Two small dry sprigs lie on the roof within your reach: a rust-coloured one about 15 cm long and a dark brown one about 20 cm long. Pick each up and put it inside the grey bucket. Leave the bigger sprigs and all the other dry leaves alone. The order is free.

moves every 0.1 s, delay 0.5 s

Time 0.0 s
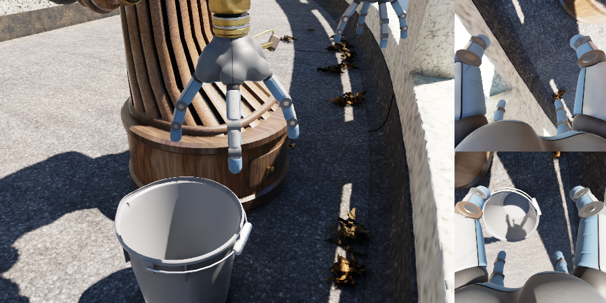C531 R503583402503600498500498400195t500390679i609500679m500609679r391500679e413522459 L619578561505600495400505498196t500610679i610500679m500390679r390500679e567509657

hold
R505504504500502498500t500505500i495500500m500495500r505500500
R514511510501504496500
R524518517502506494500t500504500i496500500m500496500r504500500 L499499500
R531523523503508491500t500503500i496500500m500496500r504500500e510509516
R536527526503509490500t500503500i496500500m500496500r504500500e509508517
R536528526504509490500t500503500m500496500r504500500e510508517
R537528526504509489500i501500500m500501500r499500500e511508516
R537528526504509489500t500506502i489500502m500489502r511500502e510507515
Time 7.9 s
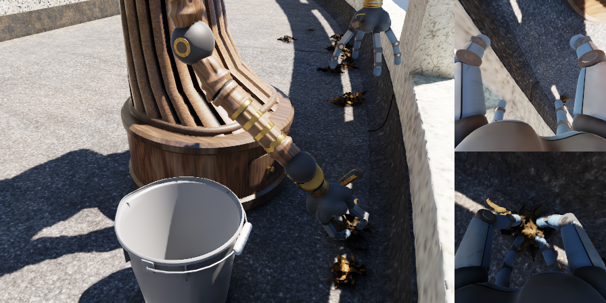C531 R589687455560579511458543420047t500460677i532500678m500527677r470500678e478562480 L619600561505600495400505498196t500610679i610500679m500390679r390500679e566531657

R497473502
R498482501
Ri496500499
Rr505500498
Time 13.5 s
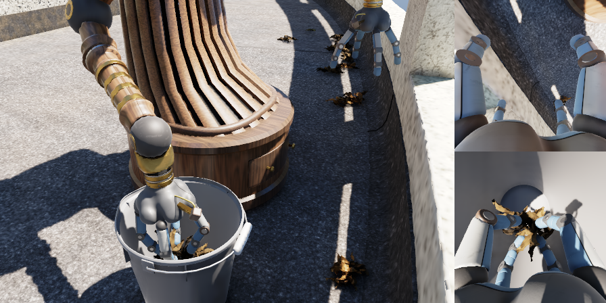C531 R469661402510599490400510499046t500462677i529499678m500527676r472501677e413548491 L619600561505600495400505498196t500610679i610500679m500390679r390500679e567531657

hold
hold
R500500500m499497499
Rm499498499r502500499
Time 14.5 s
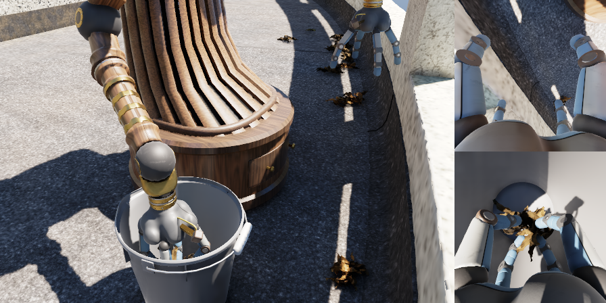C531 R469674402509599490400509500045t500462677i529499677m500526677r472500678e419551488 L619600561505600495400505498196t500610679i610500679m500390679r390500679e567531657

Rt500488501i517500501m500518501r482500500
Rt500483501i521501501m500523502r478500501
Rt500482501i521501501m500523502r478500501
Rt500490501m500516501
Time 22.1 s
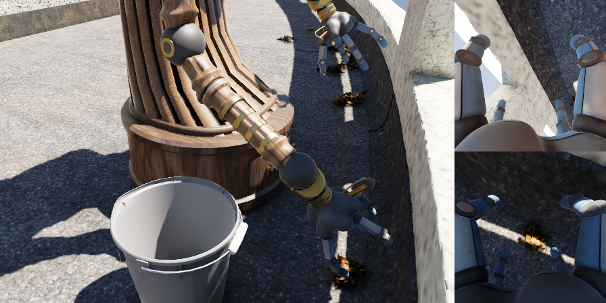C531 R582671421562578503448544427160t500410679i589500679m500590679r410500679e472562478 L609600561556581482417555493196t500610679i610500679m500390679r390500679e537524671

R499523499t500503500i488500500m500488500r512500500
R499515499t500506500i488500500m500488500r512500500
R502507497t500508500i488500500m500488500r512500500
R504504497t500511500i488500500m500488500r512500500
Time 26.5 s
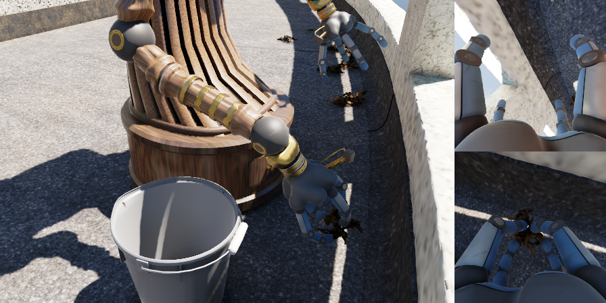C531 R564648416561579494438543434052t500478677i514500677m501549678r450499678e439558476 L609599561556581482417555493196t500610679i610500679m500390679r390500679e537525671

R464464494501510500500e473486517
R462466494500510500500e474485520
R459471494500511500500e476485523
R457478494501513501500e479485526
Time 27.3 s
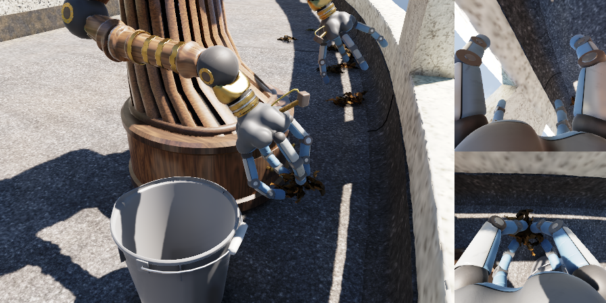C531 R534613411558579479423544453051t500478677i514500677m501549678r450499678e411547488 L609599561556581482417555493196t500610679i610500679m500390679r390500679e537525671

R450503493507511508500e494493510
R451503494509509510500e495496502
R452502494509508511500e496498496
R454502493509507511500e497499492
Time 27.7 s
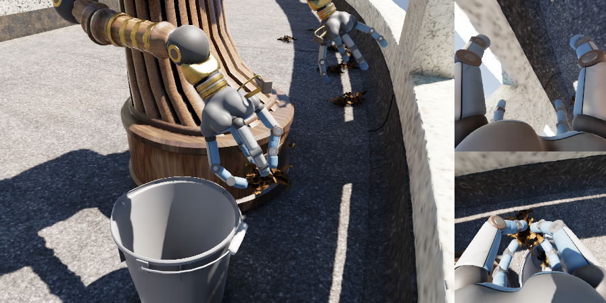C531 R515607408551580468414543471051t500478677i514500677m501549678r450499678e403540500 L609599561556581482417555493196t500610679i610500679m500390679r390500679e537525671

R463502494508505509500e499501492
R474502496505504507500e500501493
R487501498503502504500
R496500499501501502500
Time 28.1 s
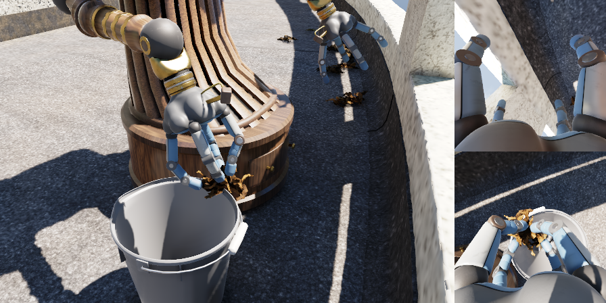C531 R492609405536588470407534490051t500478677i514500677m501549678r450499678e400537505 L609599561556581482417555493196t500610679i610500679m500390679r390500679e537525671

hold
Rt500501500i497500498m499497499
R500502500501500501500
R498508501503500503500i497500499r504501500
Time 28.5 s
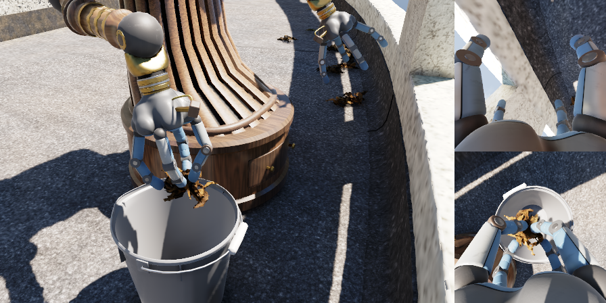C531 R475610403522595477403522501051t500478677i514500677m501549678r450499678e398536503 L609599561556581482417555493196t500610679i610500679m500390679r390500679e537525671

R495516501505500505500m499498500
R494528501507500506500e507508484
R494538501507500506500e509509483
R496543501504500504500e510509489
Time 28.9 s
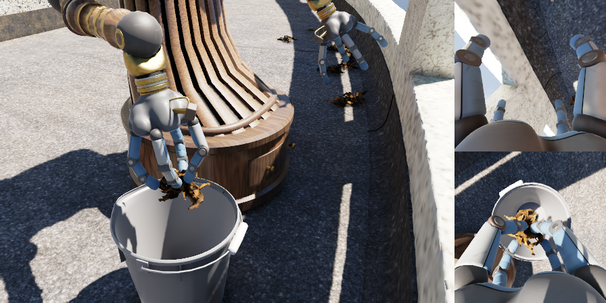C531 R474610403520595478402521503051t500478677i513500677m501549678r450499678e399537502 L609599561556581482417555493196t500610679i610500679m500390679r390500679e537525671

R499544501502500502500e510508495
R500544500e510507497
R501544500e511507497
R500544501e511508496
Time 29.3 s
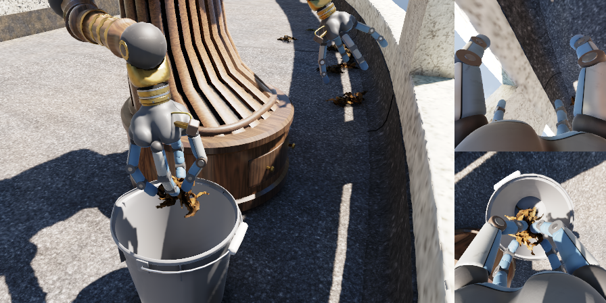C531 R472617404514598485401514504050t500479677i513500677m501549678r450499678e401539498 L609599561556581482417555493196t500610679i610500679m500390679r390500679e537525671

R499543500e512508495
R500541500500500500500e514508494
R500539501e514508494
R500532500e512507495
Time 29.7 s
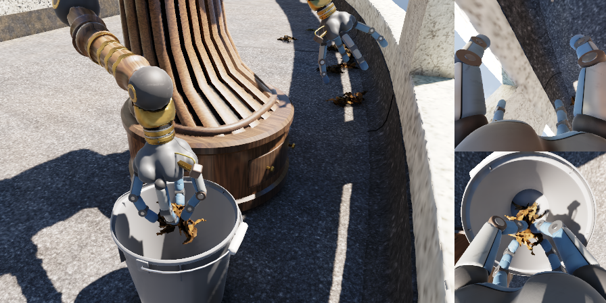C531 R471637404510599490401510504050t500479677i513500677m501548678r450499678e406543494 L609599561556581482417555493196t500610679i610500679m500390679r390500679e537525671

R500525500e510506496
R500520500e508505496
R500517500
R500509500
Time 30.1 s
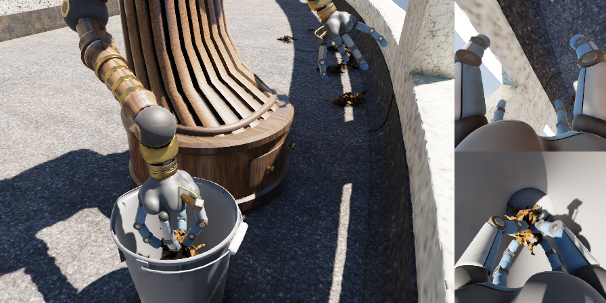C531 R471657404510599490401510504050t500479677i513500677m501548678r450499678e412547491 L609599561556581482417555493196t500610679i610500679m500390679r390500679e537525671

hold
R499500500
hold
Ri498500499
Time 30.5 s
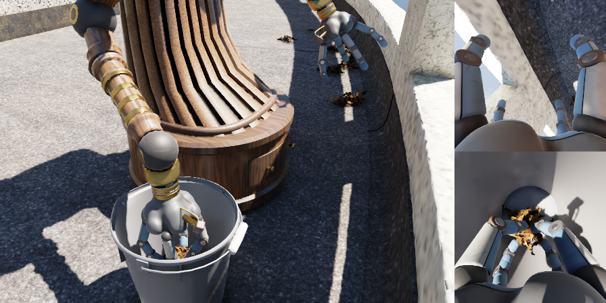C531 R471670404510599490401510504050t500479677i513500677m501548678r450499678e417550489 L609599561556581482417555493196t500610679i610500679m500390679r390500679e537525671

Rt500491502i510500502m499501500r500501500
Rt500475502i531500503m499507500r494501500
Rt500467502i544500502m499511501r490501501
Rt500475500i537500500m500510501
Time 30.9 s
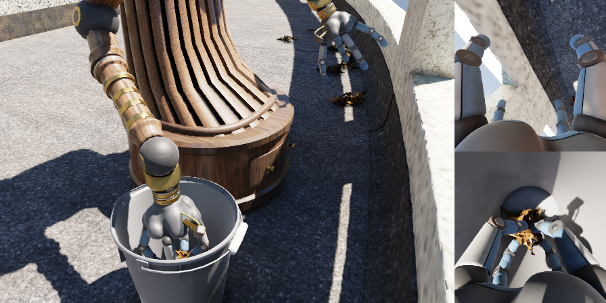C531 R471672404510599490401510504050t500479677i513500677m501548678r451499678e418550489 L609599561556581482417555493196t500610679i610500679m500390679r390500679e537525671

Rt500484499
Rt500493500
Ri503500500
hold
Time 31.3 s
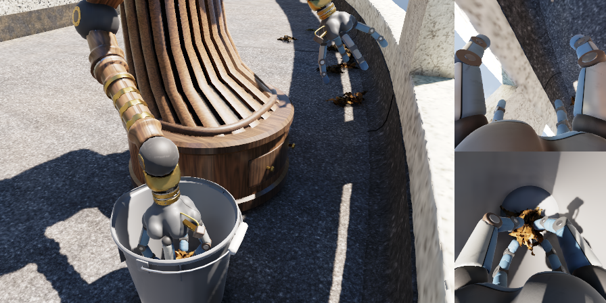C531 R471672404510599490401510504070t500462679i530500679m500552678r448500678e418550489 L609599561556581482417555493196t500610679i610500679m500390679r390500679e537525671

hold
hold
hold
hold
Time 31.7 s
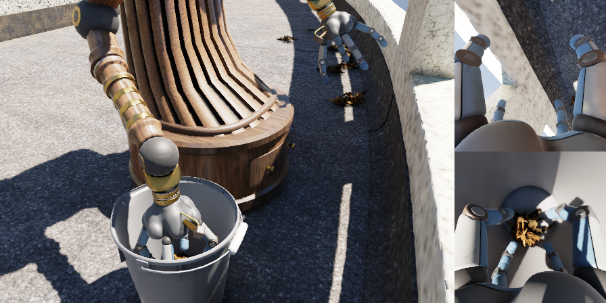C531 R471672404510599490401510504099t500441679i559500679m500560679r441500679e418550489 L609599561556581482417555493196t500610679i610500679m500390679r390500679e537525671

Rt500495500i505500500m500505500r494500500
Rt500489500i511500500m500511500r489500500
Rt500487500i514500500m500513500r486500500
Ri510500500
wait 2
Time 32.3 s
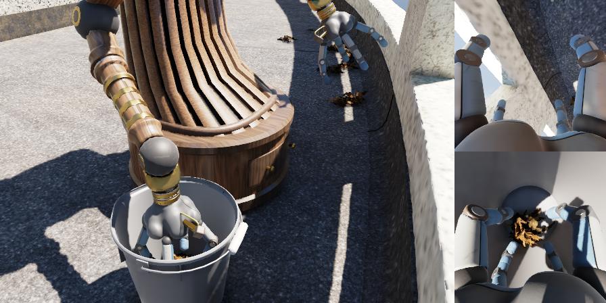C531 R471672404510599490401510504100t500440679i559500679m500560679r441500679e418550489 L609599561556581482417555493196t500610679i610500679m500390679r390500679e537525671

R500493500
R500482500
R500469500499500500500e486492507
R501458500499500499500e481489508
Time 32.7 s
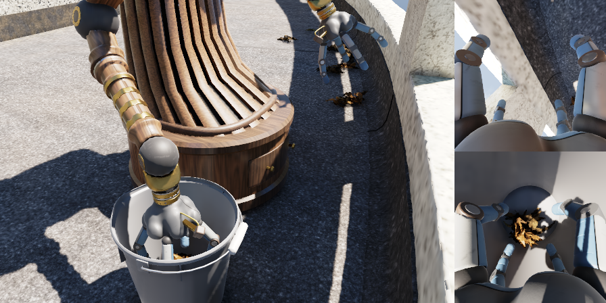C531 R471672404510599490401510504125t500428679i572500679m500572679r428500679e418550489 L609599561556581482417555493196t500610679i610500679m500390679r390500679e537525671

R500452500499500499500e481488509
R500450499499500499500e483488509
R501450499499500498500e484489508
R501450499499500498500e485490507
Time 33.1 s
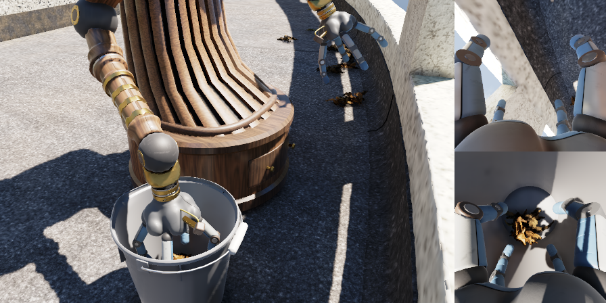C531 R471668404510599490401510504127t500427679i573500679m500573679r426500679e416550490 L609599561556581482417555493196t500610679i610500679m500390679r390500679e537525671

R500451500e487491506
R500452500499499499500e490492505
R500458499e492493504
R501468499500500499500e494496501
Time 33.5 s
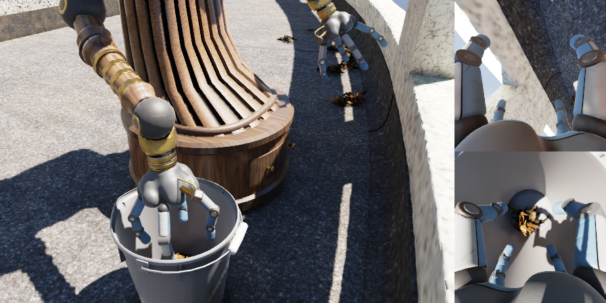C531 R471648404511599487401511504127t500427679i573500679m500573679r426500679e408544494 L609599561556581482417555493196t500610679i610500679m500390679r390500679e537525671

R501480499e497498500
R500492499500500500500e499499500
hold
hold
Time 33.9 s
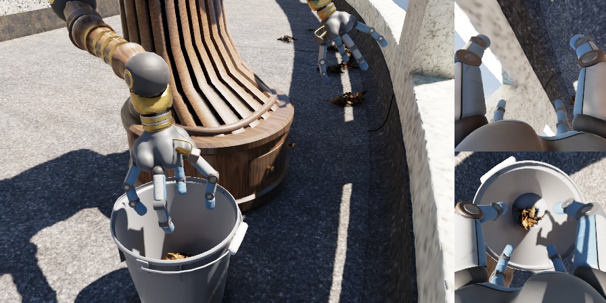C531 R471626404513598485401513503127t500427679i573500679m500573679r426500679e402540497 L609599561556581482417555493196t500610679i610500679m500390679r390500679e537525671

hold
R501488499497500497500t500494500i506500500m500506500r495500500
R502475498494500494500t500489500i512500500m500511500r489500500
R503464497492500492500t500484500i516500500m500516500r484500500e488488518
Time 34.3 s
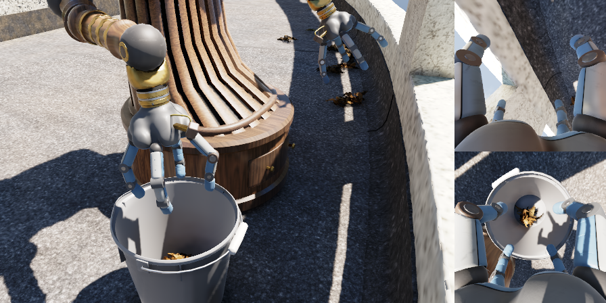C531 R472616403513598485401514503127t500427679i573500679m500573679r426500679e400539497 L609599561556581482417555493196t500610679i610500679m500390679r390500679e537524671

R503456496490500490500t500482500i518500500m500518500r482500500e486485521
R503453496489500490500t500484500i518500500m500518500r482500500e488484525
R504455496490500490500t500484500i518500500m500518500r482500500e491485524
R504464496492500491500t500487499i514500499m500514499r486500499e494488519
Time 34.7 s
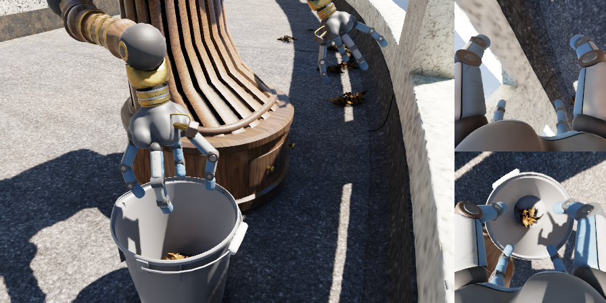C531 R472614403515597483401516503130t500425679i574500679m500574679r425500679e400538499 L609599561556581482417555493196t500610679i610500679m500390679r390500679e537524671

R502475497494500494500r492500499e496491514
R501487498496500497500t500496500i503500500m500503500
Rt500498500
hold
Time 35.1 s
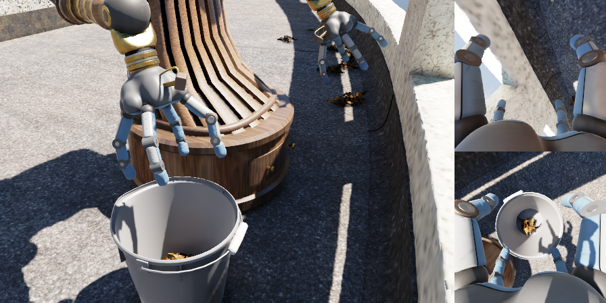C531 R473596401528591469404529500172t500404679i595500679m500595679r405500680e395532508 L609599561556581482417555493196t500610679i610500679m500390679r390500679e537525671

R500500500
hold
hold
hold
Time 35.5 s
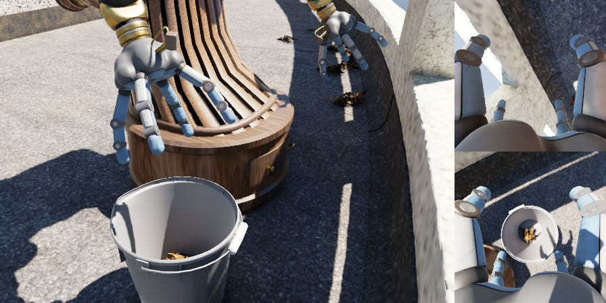C531 R475584400536585461407537497195t500391679i609500678m500609679r391500679e393528514 L609599561556581482417555493196t500610679i610500679m500390679r390500679e537524671

hold
hold
hold
hold
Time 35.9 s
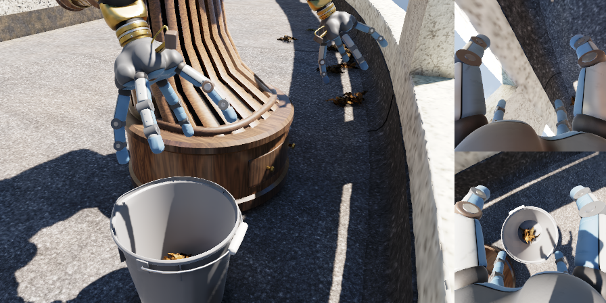C531 R475584400536585461407538497195t500390679i610500679m500610679r391500679e393528515 L609599561556581482417555493196t500610679i610500679m500390679r390500679e537525671

hold
hold
hold
hold
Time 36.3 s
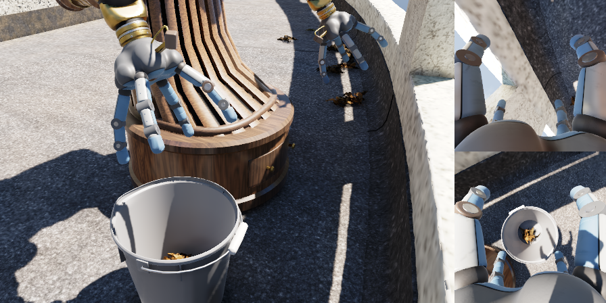C531 R475584400536585461407538497195t500390679i610500679m500610679r391500679e393528515 L609599561556581482417555493196t500610679i610500679m500390679r390500679e537525671

done
